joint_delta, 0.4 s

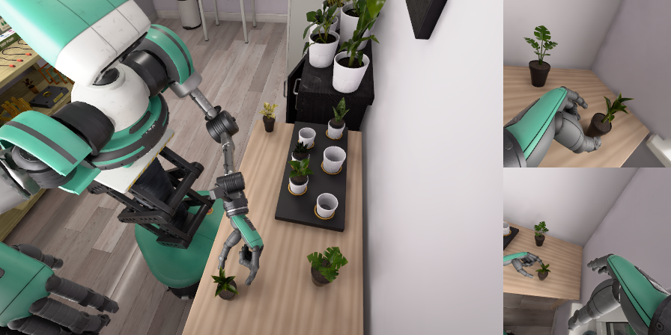R joints 78 109 -25 121 -72 85 -147, 372 -380 363, 2 14 -99, 99 -15 0, 96, tips 15 -12 123, 21 106 124, 4 106 125, -13 107 122, -28 104 102. L joints 41 5 -53 97 21 -45 76, 493 -221 70, -7 -85 -52, -100 8 -1, 40, tips 15 -9 124, 15 -85 126, 6 -43 74, -10 -40 66, -21 -39 60. Torso joints 186. Camera 645 -356 723, -30 54 -79, 91 40 -7

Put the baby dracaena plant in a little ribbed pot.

R500500501500500500500500 L498446488444460516507501t500500500i500501500m500500500r500500500l501500499
